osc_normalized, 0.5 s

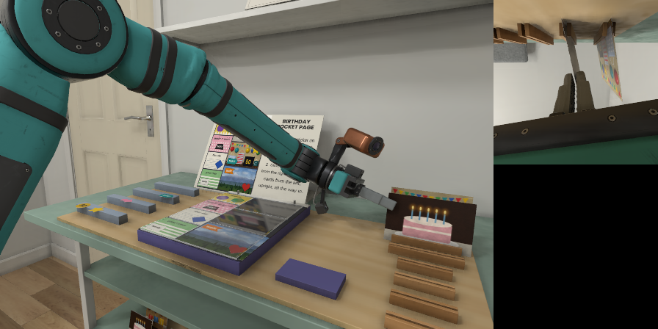R 661 -604 85, -33 -89 -30, 94 -27 -23, 5. Camera -8 -464 288, 95 26 -19, 26 -97 0

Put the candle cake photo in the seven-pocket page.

[0.045, 0.011, 0.163, 0.019, 0.019, 0.007, 1.00]
